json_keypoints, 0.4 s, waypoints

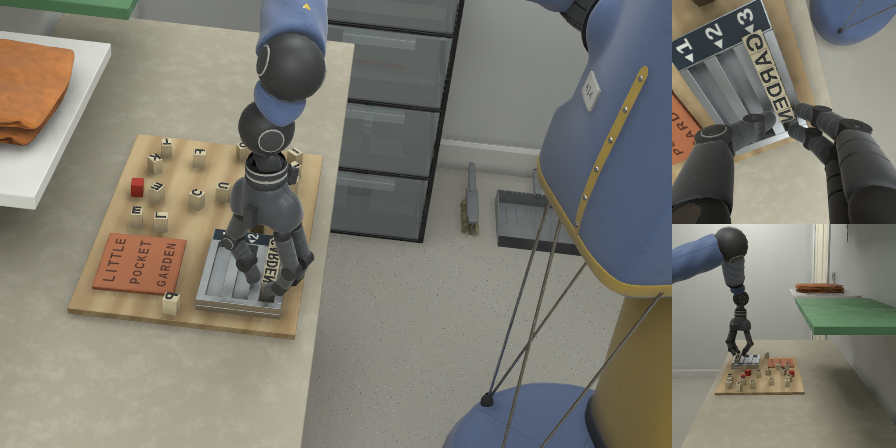R 696 100 60, -4 2 -100, -75 67 4, 19, tips 0 -22 176, 15 23 178, -15 16 176. Base. Camera 955 1358 1148, -22 -76 -61, -97 21 9
{"arm": {"points": [700.7, 97.9, 180.0, 710.3, 87.0, 59.2, 680.9, 113.2, 61.0], "thumb": [0.0, -22.2, 176.2], "index": [15.2, 23.0, 178.4], "middle": [-15.2, 16.3, 176.1]}, "base": [0.0, 0.0, 0.000]}

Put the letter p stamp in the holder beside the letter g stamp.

{"arm": {"points": [700.6, 97.0, 192.1, 711.7, 84.8, 71.3, 679.5, 113.6, 73.2], "thumb": [0.0, -23.2, 176.2], "index": [15.2, 23.7, 178.4], "middle": [-15.2, 21.6, 177.5]}}
